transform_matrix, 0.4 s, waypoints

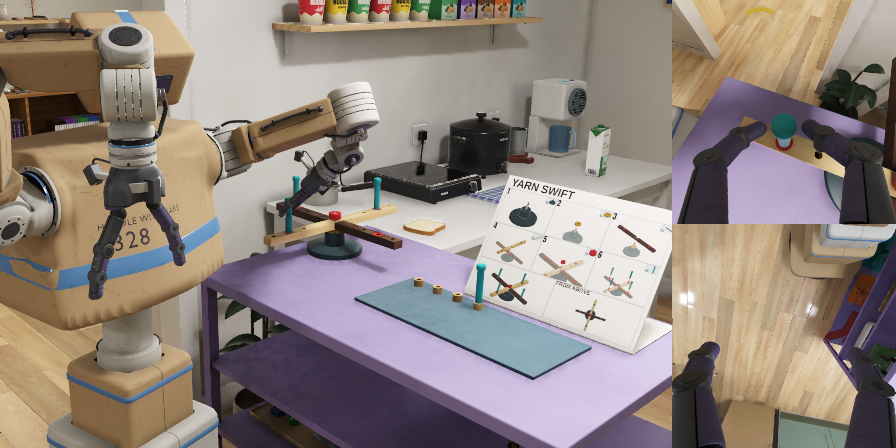R 373 -288 326, 0 0 -100, 0 100 0, 126, tips 0 -74 146, 0 74 147. L -5 546 149, -68 -9 -73, -16 99 2, 35, tips 0 26 146, 0 -26 147. Base. Camera 1128 -962 705, -52 80 -30, 83 55 1
right matrix: -1.000 0.000 -0.002 0.373 0.000 1.000 0.000 -0.288 0.002 0.000 -1.000 0.326; gripper: 0.126; thumb: 0.000 -0.074 0.146; index: 0.000 0.074 0.147
left matrix: -0.717 -0.156 -0.679 -0.005 -0.131 0.987 -0.089 0.546 0.684 0.025 -0.729 0.149; gripper: 0.035; thumb: 0.000 0.026 0.146; index: 0.000 -0.026 0.147
base: 0.000 0.000 0.000

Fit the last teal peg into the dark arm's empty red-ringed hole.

right matrix: -1.000 0.000 -0.001 0.373 0.000 1.000 -0.001 -0.288 0.001 -0.001 -1.000 0.326
left matrix: -0.729 0.019 -0.684 0.065 -0.004 0.999 0.033 0.562 0.684 0.027 -0.729 0.201; gripper: 0.036; index: 0.000 -0.026 0.146
